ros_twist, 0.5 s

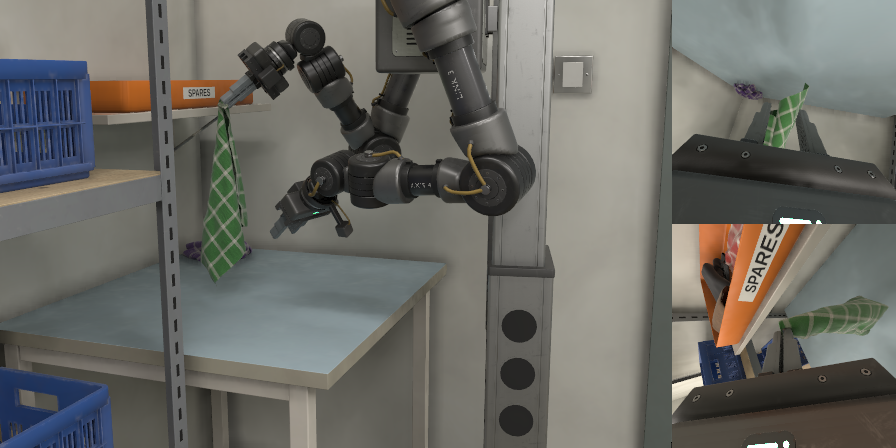R 481 -72 1198, 73 30 -62, -33 -63 -70, 2. L 342 9 943, 62 -49 -61, 57 82 -8, 36. Base. Camera -78 1489 1236, 21 -96 -18, -98 -21 -1

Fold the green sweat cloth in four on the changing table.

right_twist: {linear: {x: 0.000, y: 0.000, z: 0.000}, angular: {x: 0.00, y: 0.00, z: 0.00}}
right_gripper: {position: 0.002}
left_twist: {linear: {x: 0.063, y: -0.053, z: 0.006}, angular: {x: 0.03, y: -0.20, z: -0.42}}
left_gripper: {position: 0.036}
cmd_vel: {linear: {x: 0.000, y: 0.000}, angular: {z: 0.000}}
